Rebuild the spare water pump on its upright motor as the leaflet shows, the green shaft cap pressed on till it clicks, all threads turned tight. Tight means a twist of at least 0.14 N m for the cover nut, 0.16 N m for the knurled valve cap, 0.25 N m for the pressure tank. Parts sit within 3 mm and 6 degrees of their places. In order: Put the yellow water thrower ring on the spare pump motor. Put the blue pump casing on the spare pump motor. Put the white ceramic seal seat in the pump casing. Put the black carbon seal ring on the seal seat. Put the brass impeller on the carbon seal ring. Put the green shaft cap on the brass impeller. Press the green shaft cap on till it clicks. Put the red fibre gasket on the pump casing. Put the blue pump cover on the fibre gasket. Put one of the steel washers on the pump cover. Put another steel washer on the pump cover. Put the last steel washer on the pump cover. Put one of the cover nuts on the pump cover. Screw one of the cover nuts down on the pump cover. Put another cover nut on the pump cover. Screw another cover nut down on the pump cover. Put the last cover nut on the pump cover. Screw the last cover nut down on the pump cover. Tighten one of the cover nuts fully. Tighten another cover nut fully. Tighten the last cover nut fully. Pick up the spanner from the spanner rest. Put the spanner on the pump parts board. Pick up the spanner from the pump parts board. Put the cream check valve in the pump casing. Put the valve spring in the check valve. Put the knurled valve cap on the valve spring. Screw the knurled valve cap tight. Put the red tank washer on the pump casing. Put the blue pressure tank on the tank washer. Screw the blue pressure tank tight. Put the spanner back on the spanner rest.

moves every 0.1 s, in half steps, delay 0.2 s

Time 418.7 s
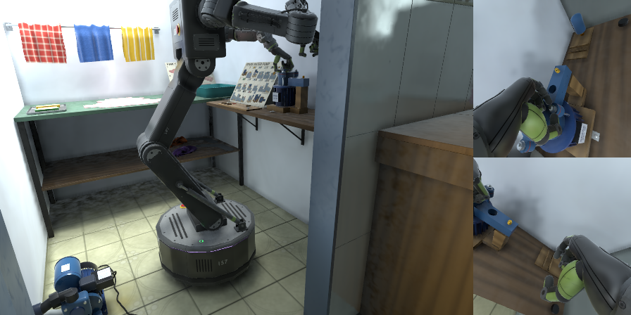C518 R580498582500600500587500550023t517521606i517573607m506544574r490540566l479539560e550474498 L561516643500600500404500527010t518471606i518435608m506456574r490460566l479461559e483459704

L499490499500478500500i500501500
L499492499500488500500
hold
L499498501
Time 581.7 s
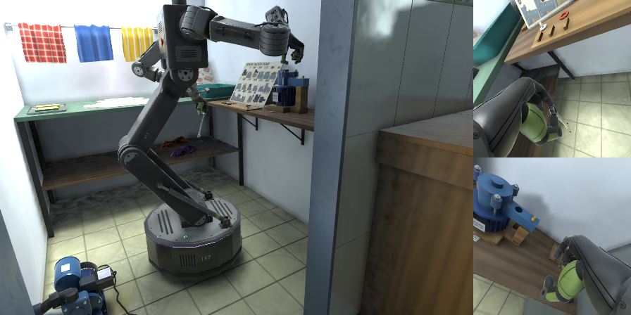C518 R561505588500600500588500547023t517521606i517573607m506544574r490540566l479539560e530483505 L445575703500600500457500410008t516473606i519444608m507455563r490457556l478458551e363495684

L509412559499528499500e479490471
L510408550499526499500e484502474
L512402540500524500500e493500490
L517398528500522500500e503504500
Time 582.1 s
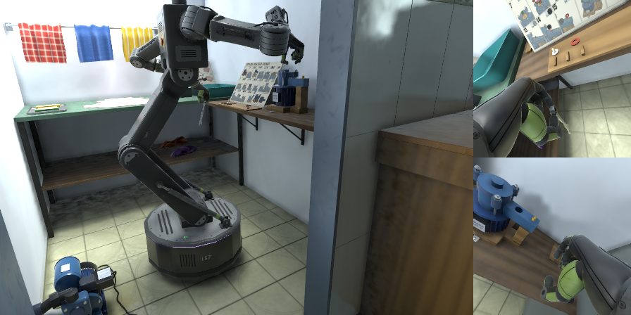C518 R561505588500600500588500547023t517521606i517573607m506544574r490540566l479539560e530483505 L447557717500600499439499421008t516473606i519444608m507455563r490457556l478458551e359489681

L520396520500520500500e511518506
L519396512500518500500e519532512
L521396508500518500500e533538524
L528404504500520500500e547542541
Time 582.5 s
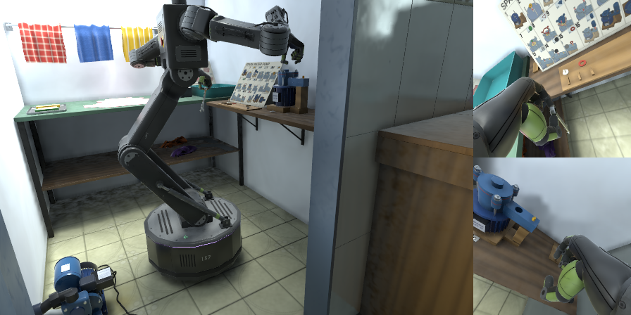C518 R561505588500600500588500547023t517521606i517573607m506544574r490540566l479539560e530483505 L450536723500600500427500431008t516473606i519445608m507455563r490457556l478458551e361493682

L538414501500518500500e554524557
L550436493500514500500
L563456487500510500500
L571474480500508500500
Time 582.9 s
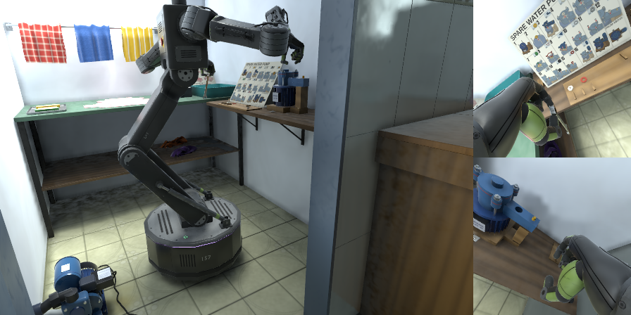C518 R561505588500600500588500547023t517521606i517573607m506544574r490540566l479539560e530483505 L457516723500600500419500442008t516473606i519444608m507455563r490457556l478458551e371497693

L574480477500506500500
L571484477500506500500
L567488475500506500500
L558496475
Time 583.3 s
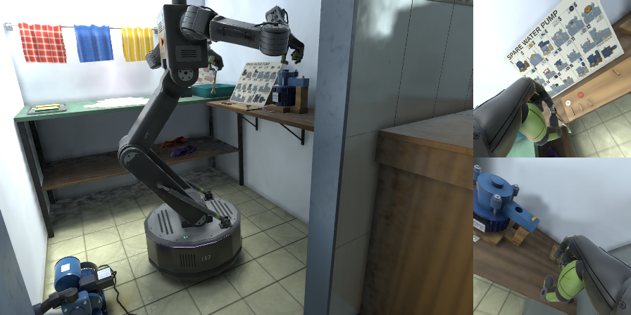C518 R561505588500600500588500547023t517521606i517573607m506544574r490540566l479539560e530483505 L472511719500600500415500447008t516473606i519444608m507455563r490457556l478458551e381488707

L548504473501502499500
L541510471
L538512471
L533512473
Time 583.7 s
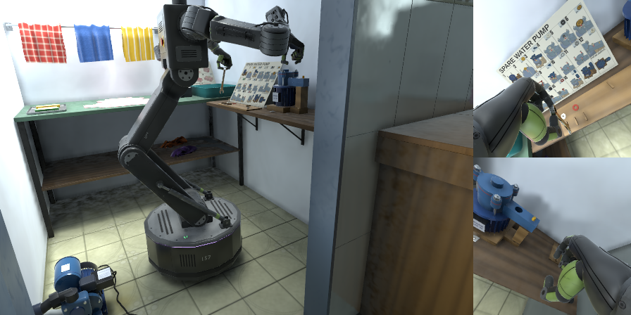C518 R561505588500600500588500547023t517521606i517573607m506544574r490540566l479539560e530483505 L485512714500600500414500449008t516473606i519444608m507455563r490457556l478458551e390478715

L524508479
L512504487
hold
hold
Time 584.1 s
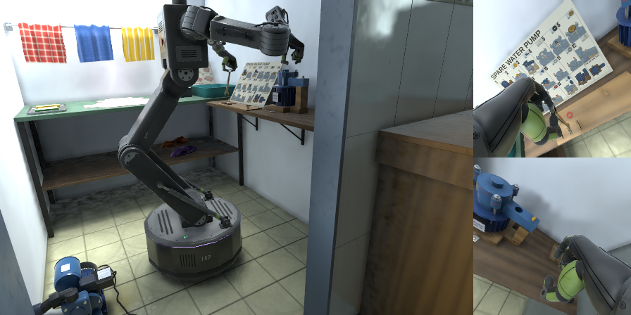C518 R561505588500600500588500547023t517521606i517573607m506544574r490540566l479539560e530483505 L490514710500600500414500449008t516473606i519445608m507455563r490457556l478458551e396471719

hold
hold
hold
L497496497
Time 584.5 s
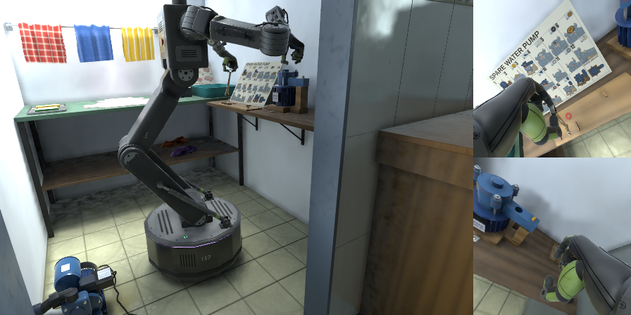C518 R561505588500600500588500547023t517521606i517573607m506544574r490540566l479539560e530483505 L490515709500600500414500449008t516473606i519444608m507455563r490457556l478458551e396471719

L496494496
hold
hold
hold
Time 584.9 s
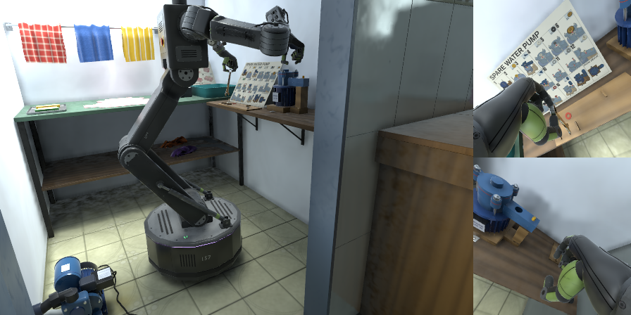C518 R561505588500600500588500547023t517521606i517573607m506544574r490540566l479539560e530483505 L490514709500600500414500449008t516473606i519444608m507455563r490457556l478458551e395472719

L502502496492500497500
L505508493485500492500
L503512492482500489500
L503512492481500488500
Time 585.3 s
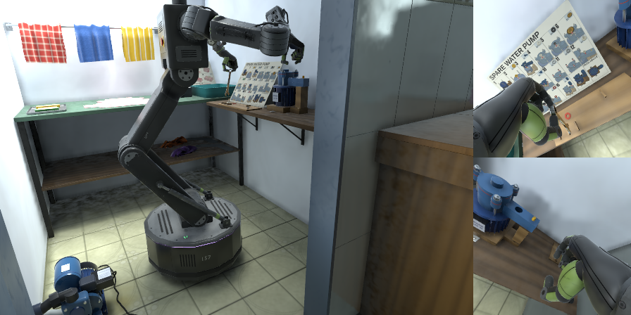C518 R561505588500600500588500547023t517521606i517573607m506544574r490540566l479539560e530483505 L491515708502600496414499449008t516473606i519444608m507455563r490457556l478458551e394473718

L503512492481500488500e481518488
L506512492481500488500
L506514492481500488500
L505512490481500488500
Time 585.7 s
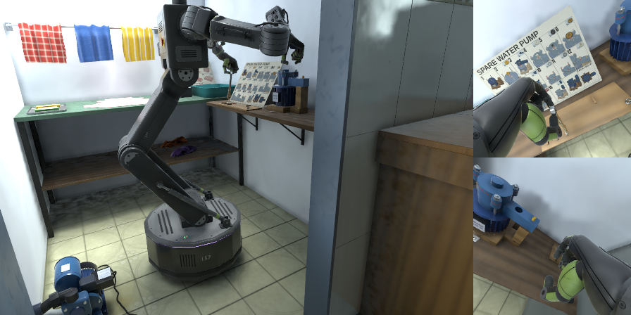C518 R561505588500600500588500547023t517521606i517573607m506544574r490540566l479539560e530483505 L492518707510598482414500449008t516473606i519444608m507455563r490457556l478458551e390478716

L503512492482500489500
L503512492482500489500
L505512490482500489500
L505512493482500489500
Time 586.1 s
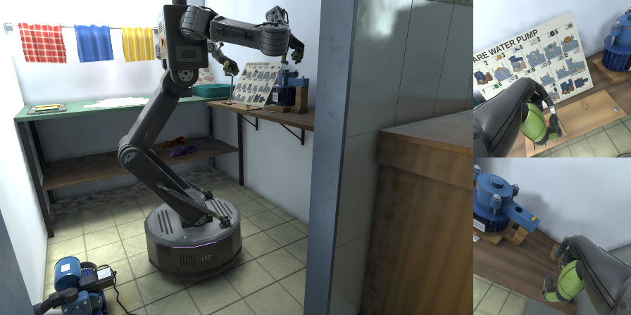C518 R561505588500600500588500547023t517521606i517573607m506544574r490540566l479539560e530483505 L494521705518593469414500449008t516473606i519444608m507455563r490457556l478458551e387482713

L503506495
hold
hold
hold
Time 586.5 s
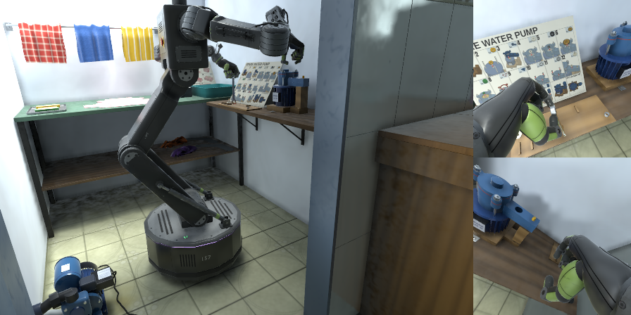C518 R561505588500600500588500547023t517521606i517573607m506544574r490540566l479539560e530483505 L495523703524588460414500449008t516473606i519444608m507455563r490457556l478458551e386483712

L503506492
L505514488
L502514493
L496512504
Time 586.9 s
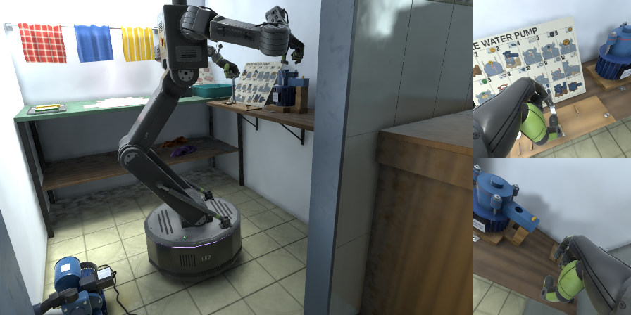C518 R561505588500600500588500547023t517521606i517573607m506544574r490540566l479539560e530483505 L496525702523588460414500450008t516473606i519444608m507455563r490457556l478458551e387483713

L489508515
L485504522499500499500
L482504524
L482506524
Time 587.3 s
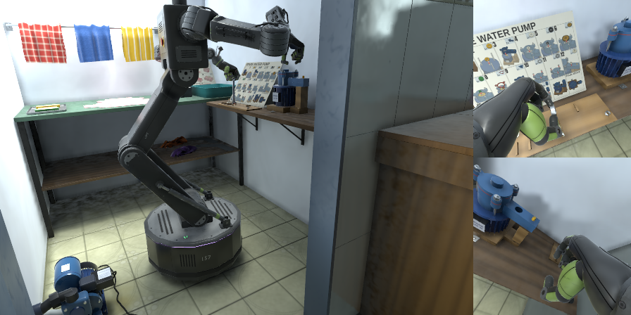C518 R561505588500600500588500547023t517521606i517573607m506544574r490540566l479539560e530483505 L495527704524588460414500450008t516473606i519445608m507455563r490457556l478458551e385484711

L483506523
L484506525e489498494
L481508527e491500492
L479508530
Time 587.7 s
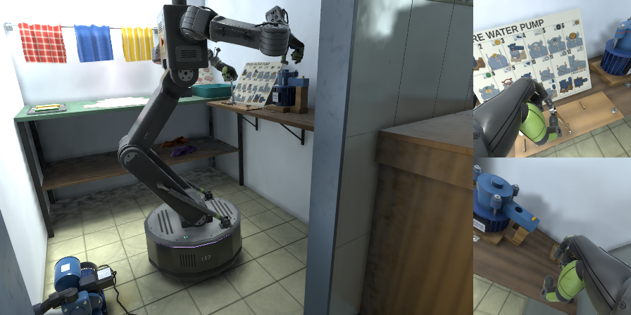C518 R561505588500600500588500547023t517521606i517573607m506544574r490540566l479539560e530483505 L491528710524588459414500449008t516473606i519445608m507455563r490457556l478458551e383486709

L478508533
L478508533
L478510536501500501500
L478512536504500502500
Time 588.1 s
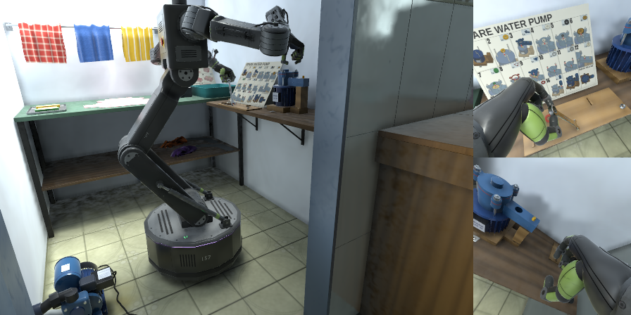C518 R561505588500600500588500547023t517521606i517573607m506544574r490540566l479539560e530483505 L487531717524588459414500449008t516473606i519445608m507455563r490457556l478458551e380488707

L477518537505500503500
L477520537505500503500
L477524537507500505500
L478526536507500505500
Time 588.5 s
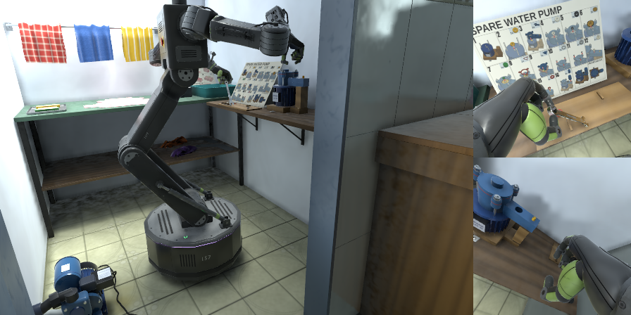C518 R561505588500600500588500547023t517521606i517573607m506544574r490540566l479539560e530483505 L482535725522589461414500449008t516473606i519445608m507455563r490457556l478458551e379489705

L478530533510500505500e499496501
L480532531510500505500
L481536527510500505500
L484536525510500505500
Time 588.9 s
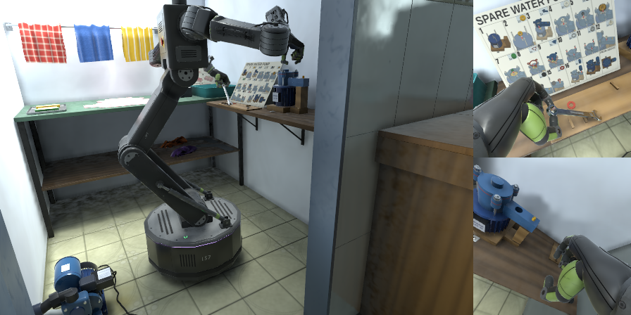C518 R561505588500600500588500547023t517521606i517573607m506544574r490540566l479539560e530483505 L477542734519592467414500450008t516473606i519445608m507455563r490457556l478458551e379489705

L486536520510500505500
L488536516510500505500
L491534514510500505500
L491528511507500505500
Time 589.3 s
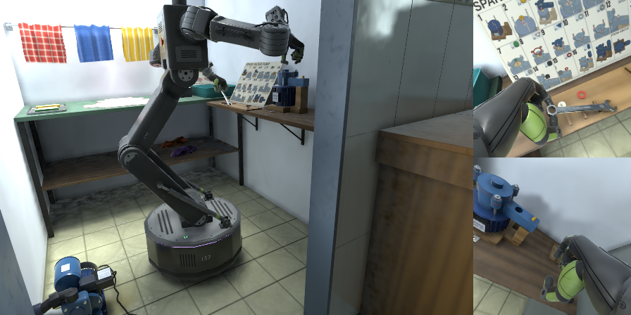C518 R561505588500600500588500547023t517521606i517573607m506544574r490540566l479539560e530483505 L474550739516595472414500450008t516473606i519445608m507455563r490457556l478458551e380490706

L494516505
L497504500t501499499i501506496
hold
hold
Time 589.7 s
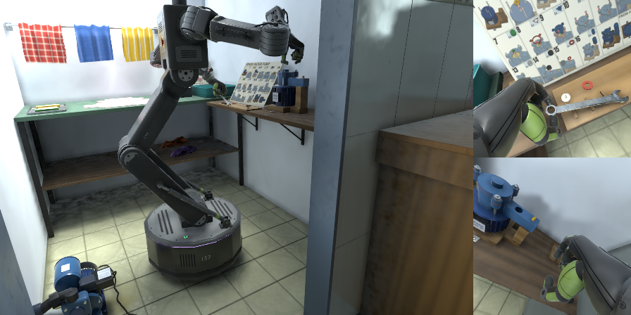C518 R561505588500600500588500547023t517521606i517573607m506544574r490540566l479539560e530483505 L473555741514596476414500450008t516473606i519445608m507455563r490457556l478458551e381491706

L500508500504498502500
L499520501507496505500
L500524503507496505500e505494506
L500522503507496502500e505494506
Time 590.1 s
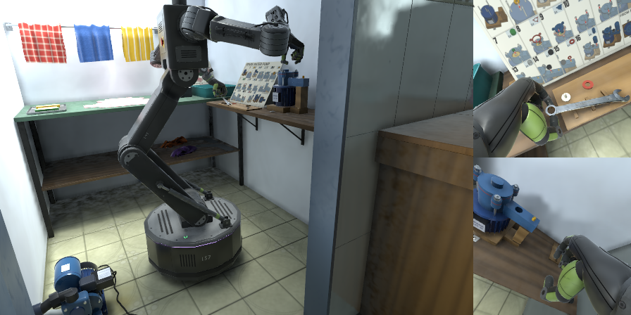C518 R561505588500600500588500547023t517521606i517573607m506544574r490540566l479539560e530483505 L473557742513597477414500449009t517474606i519445608m507455563r490457556l478458551e382491706

L499518501507498502500e507500505
L497514500505498503500
L500512500504498502500
L500512500504500502500
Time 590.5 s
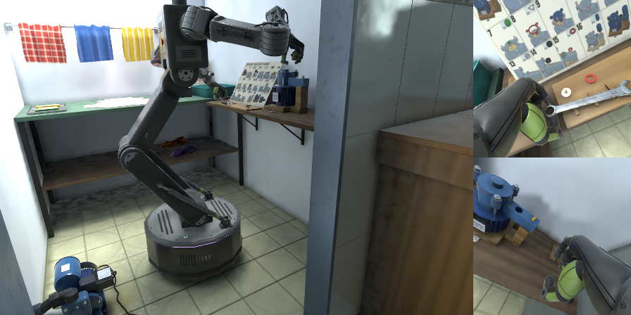C518 R561505588500600500588500547023t517521606i517573607m506544574r490540566l479539560e530483505 L473562742511598482415500447009t517474606i519445607m507455563r490457556l478458551e383490707

L499508499
hold
hold
hold
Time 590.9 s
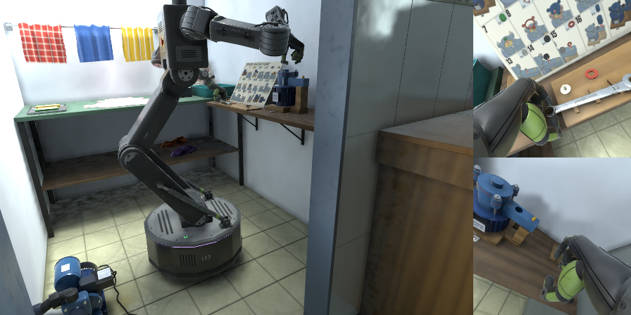C518 R561505588500600500588500547023t517521606i517573607m506544574r490540566l479539560e530483505 L472565743510598484415500447009t517474606i519445607m507455563r490457556l478458551e383491707

Li501503499
Lt501500500i500501500
Lt500502500i500498500
Lt499505501i499496499
Lt499510502i498483499m500501503r500501502l500501501
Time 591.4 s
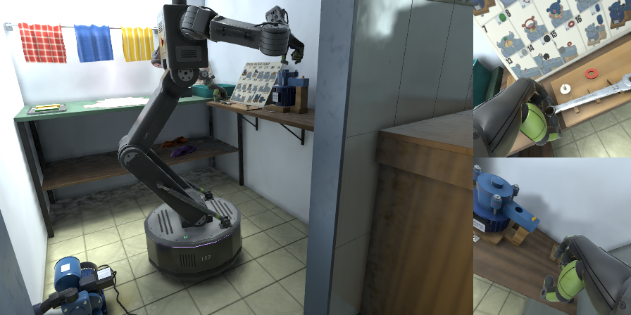C518 R561505588500600500588500547023t517521606i517573607m506544574r490540566l479539560e530483505 L472565743510598484415500447010t517475606i519444608m507455563r490457556l478458551e383491707

Lt498514506i498479499m500501507r500502504l500500503
Lt499507501i498484500m500502507r500501503l500501503
Lt499499498i499494500m500501507r500501506l501502506
Lm499500505
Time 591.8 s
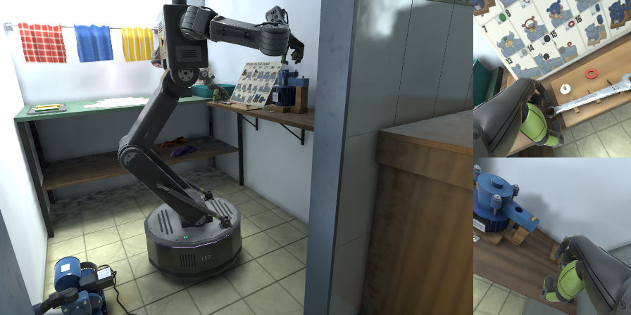C518 R561505588500600500588500547023t517521606i517573607m506544574r490540566l479539560e530483505 L472565743510598484415500447032t515487610i516423607m507457570r490459560l478459554e383491707

Lt501497497r500501505l500500503
Lt501499499r500500502l500500502
Lm500500501r500500502
hold
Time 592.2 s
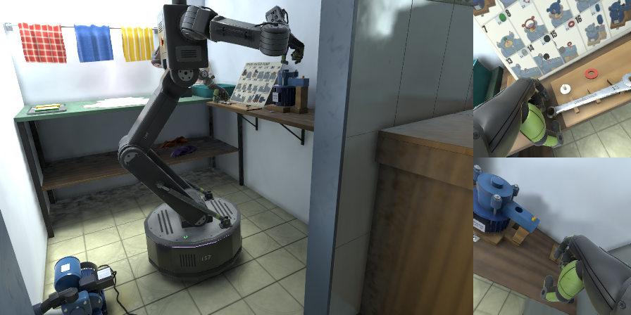C518 R561505588500600500588500547023t517521606i517573607m506544574r490540566l479539560e530483505 L472565743510598484415500447028t516483607i516424607m506456574r490460565l478460558e383491707

L500488497
L497474497l501500501
L498464491501500501500
L500460482503502503500
L509458468507504505500
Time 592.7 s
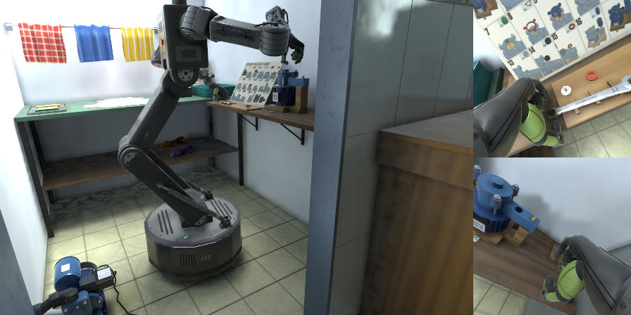C518 R561505588500600500588500547023t517521606i517573607m506544574r490540566l479539560e530483505 L472561743510598484415500447028t516483607i516424607m506457574r490459566l479461559e382490707

L517458456511508506500
L520456447515510508500
L520456444516510509500
L518460449514508509500
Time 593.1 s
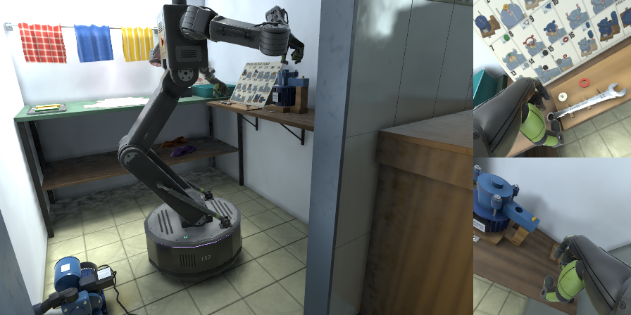C518 R561505588500600500588500547023t517521606i517573607m506544574r490540566l479539560e530483505 L474553736506599490413500450028t516483607i516424607m506457574r490459566l479461560e380488706

L515468457511508506500
L509478471
L502490487501502501500
L500496497
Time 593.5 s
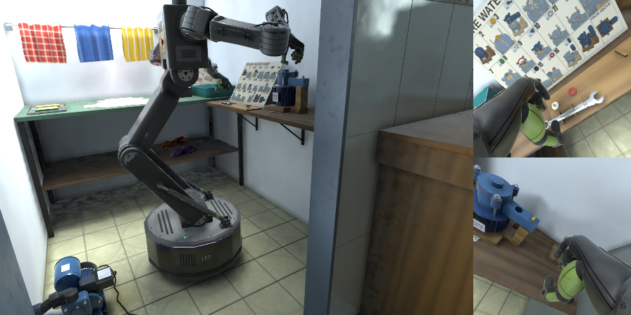C518 R561505588500600500588500547023t517521606i517573607m506544574r490540566l479539560e530483505 L478545726500600500410500456028t516483607i516424607m506457574r490459566l479461560e381488707

hold
hold
Lt500500501i500499502m500500501
Lt501504508i500493510m500499511
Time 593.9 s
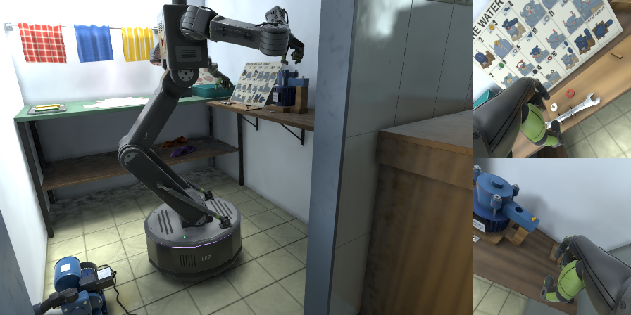C518 R561505588500600500588500547023t517521606i517573607m506544574r490540566l479539560e530483505 L478545726500600500410500456028t516483607i516424607m506457574r490459566l479461560e381488707

Lt502514516i501482517m499489532
Lt499524515i505475514m499460547
Lt498524508i507480506m500441538
Lt499515502i504491501m501455519
Lt499506500i504497500m501474502
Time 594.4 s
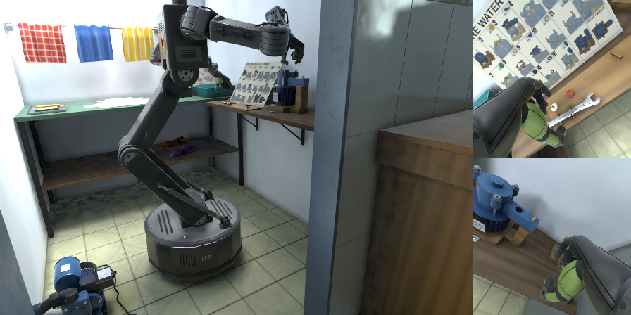C518 R561505588500600500588500547023t517521606i517573607m506544574r490540566l479539560e530483505 L478545726500600499410500456068t517501623i519400625m505435616r490459566l479461560e381488707

Lt500503500m501489500
Li502499500
Lt500496501i500504501m500506500
Lt500485502i500512501m500511500
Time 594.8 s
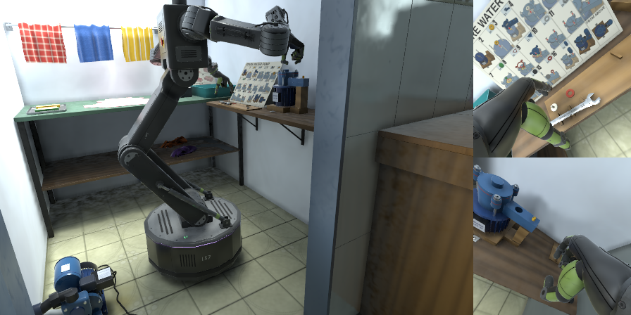C518 R561505588500600500588500547023t517521606i517573607m506544574r490540566l479539560e530483505 L478545726500600500410500456096t515512623i524395625m506396625r490459566l479461560e381488707

Li500513501m500511500
Li500511500m500512500
Lt500495500i500509500m500512500
Li500510500m500512500
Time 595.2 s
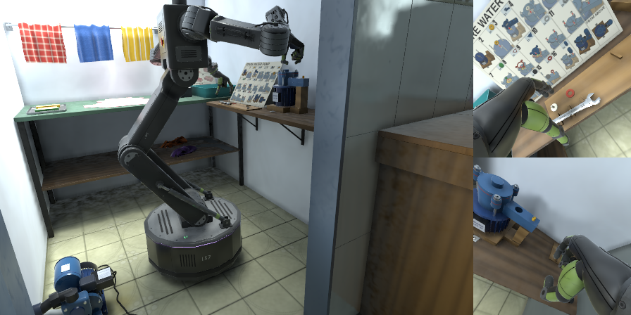C518 R561505588500600500588500547023t517521606i517573607m506544574r490540566l479539560e530483505 L478545726500600499410500456078t515500625i524408626m506406626r490459566l479461560e381488707

Lt500499498i500510500m500512500
Lt500493499i500510500m500512500
Lt500490500i500511500m500513500
Lt500489500i500512500m500506500
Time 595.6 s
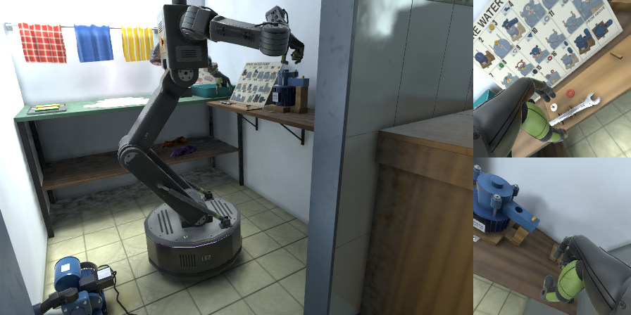C518 R561505588500600500588500547023t517521606i517573607m506544574r490540566l479539560e530483505 L478545726500600499410500456060t515496625i524419626m506421626r490459566l479461560e381488707

Lt500489500i500507500m500505500
Lt500489500i500505500
Lt500493500m500501500
Lt500494498i500505498m500505498r500500499l500500499
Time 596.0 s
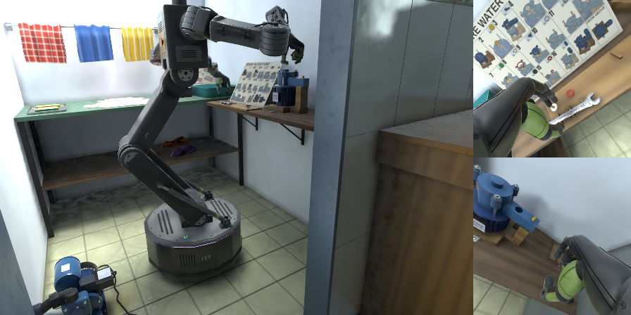C518 R561505588500600500588500547023t517521606i517573607m506544574r490540566l479539560e530483505 L478545726500600499410500456036t515482625i524431626m506431626r490459566l479461560e381488707

Lt500497500i500500499m500501500r500501500l500501500
Lt500493499i500503499m500504499r500500499l500500499
Lt501486497i499505499m500506498r500500497l500500498
Lt499499500i500499500m500499500r500500501l500500501
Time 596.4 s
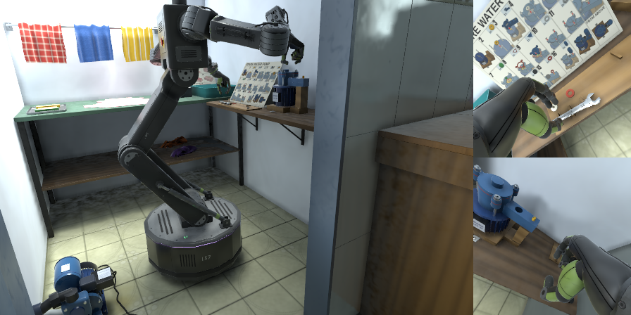C518 R561505588500600500588500547023t517521606i517573607m506544574r490540566l479539560e530483505 L478545726500600499410500456026t516475624i524434625m506434625r490460566l479461559e381488707

Li500497501m500496501r500500501l500500501
Lt499507502i501495501
hold
hold
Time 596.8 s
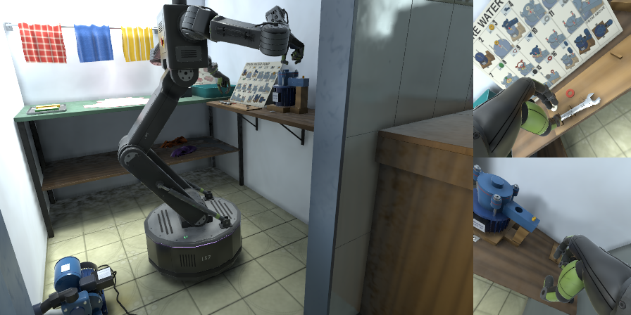C518 R561505588500600500588500547023t517521606i517573607m506544574r490540566l479539560e530483505 L478545726500600499410500456023t515472624i523434625m506434625r490460566l479461559e381488707

L499510499
L499524501
L500532503e504498504
L498534504503502500500
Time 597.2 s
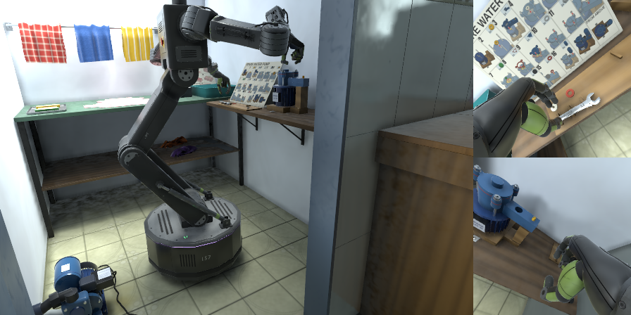C518 R561505588500600500588500547023t517521606i517573607m506544574r490540566l479539560e530483505 L478547726500600499410500456026t515474624i524433625m506433625r490460566l479461560e381488707

L499530501
L499524501
hold
L499502499
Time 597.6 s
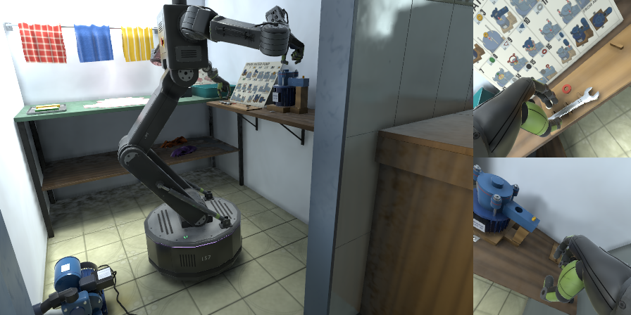C518 R561505588500600500588500547023t517521606i517573607m506544574r490540566l479539560e530483505 L478555727500600500410500457026t515474624i524433625m506433625r490460566l479461560e382488708

L499498499500500500500
hold
hold
L500506500
L500516500
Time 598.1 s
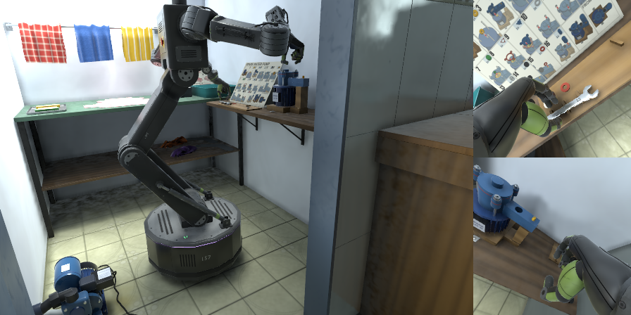C518 R561505588500600500588500547023t517521606i517573607m506544574r490540566l479539560e530483505 L478555727500600500410500457026t515474624i524433625m506433625r490460566l479461560e382488708

L500520500
L500520500500498500500
hold
L499502499
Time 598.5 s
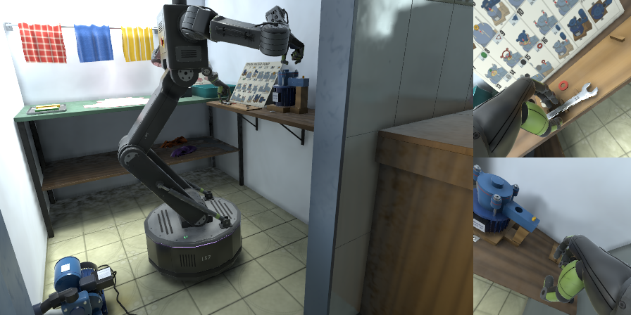C518 R561505588500600500588500547023t517521606i517573607m506544574r490540566l479539560e530483505 L478560727500600500410500456026t515474624i524433625m506433625r490460566l479461560e383490708

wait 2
Lt500494500i500504500m500505500
hold
Li500504500m500505500
Lt500495500i500504500m500505500
